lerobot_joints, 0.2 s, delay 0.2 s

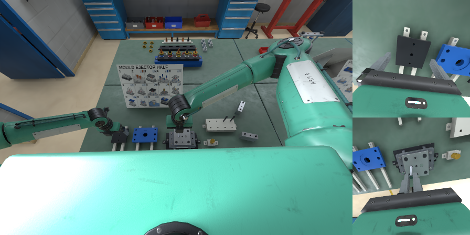R joints 87 19 -112 126 -105 73 -69, 351 -21 193, -1 -1 -100, -1 -100 1, 10. L joints 58 70 -99 118 60 -61 56, 396 359 60, 0 -1 -100, 0 -100 1, 110. Torso joints 829. Base. Head -2 61. Camera 121 0 752, 48 -1 -88, -3 -100 0
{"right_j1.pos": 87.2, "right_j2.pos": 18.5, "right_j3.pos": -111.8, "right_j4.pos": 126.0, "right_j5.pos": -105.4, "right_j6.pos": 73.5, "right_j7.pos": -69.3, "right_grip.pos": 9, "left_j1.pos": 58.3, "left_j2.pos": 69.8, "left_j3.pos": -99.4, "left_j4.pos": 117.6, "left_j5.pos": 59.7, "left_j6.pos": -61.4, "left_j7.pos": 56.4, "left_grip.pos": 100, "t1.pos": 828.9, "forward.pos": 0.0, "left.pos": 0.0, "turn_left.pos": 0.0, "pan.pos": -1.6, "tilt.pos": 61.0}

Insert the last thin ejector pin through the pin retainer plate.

{"right_j1.pos": 86.4, "right_j2.pos": 18.5, "right_j3.pos": -112.6, "right_j4.pos": 125.5, "right_j5.pos": -106.6, "right_j6.pos": 73.1, "right_j7.pos": -69.4, "right_grip.pos": 0, "left_j1.pos": 58.3, "left_j2.pos": 69.8, "left_j3.pos": -99.4, "left_j4.pos": 117.6, "left_j5.pos": 59.7, "left_j6.pos": -61.4, "left_j7.pos": 56.4, "left_grip.pos": 100, "t1.pos": 828.9, "forward.pos": 0.0, "left.pos": 0.0, "turn_left.pos": 0.0, "pan.pos": -1.6, "tilt.pos": 61.0}
